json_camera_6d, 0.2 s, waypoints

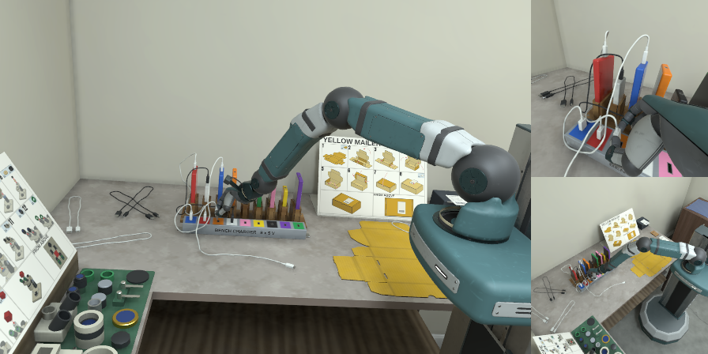R -158 117 1423, -64 74 21, -10 -35 93, 5, tips 19 32 108, 19 58 109, 6 45 63. Base. Camera 707, 10 -93 -37
{"arm": {"position": [-0.158, 0.117, 1.423], "rotation": [-0.764, -0.571, -0.301, -0.102, -0.354, 0.930], "gripper": 0.005, "thumb": [0.019, 0.032, 0.108], "index": [0.019, 0.058, 0.109], "middle": [0.006, 0.045, 0.063]}, "base": [0.000, 0.000, 0.000]}

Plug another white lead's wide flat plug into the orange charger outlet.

{"arm": {"position": [-0.158, 0.117, 1.424], "rotation": [-0.751, -0.594, -0.288, -0.084, -0.348, 0.934], "gripper": 0.000, "thumb": [0.021, 0.060, 0.089], "index": [0.025, 0.031, 0.088], "middle": [0.006, 0.045, 0.063]}, "base": [0.000, 0.000, 0.000]}
